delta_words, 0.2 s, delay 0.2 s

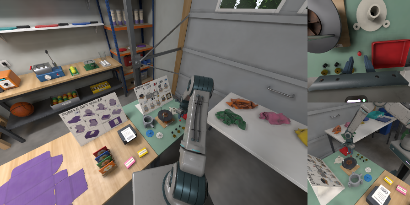R 255 754 621, 0 100 0, 78 0 63, 32. Base. Camera 822, 0 68 73, 100 0 0

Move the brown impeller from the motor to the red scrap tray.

R left 50 up 89 away 6 tipaway 0 open 3 B500500500
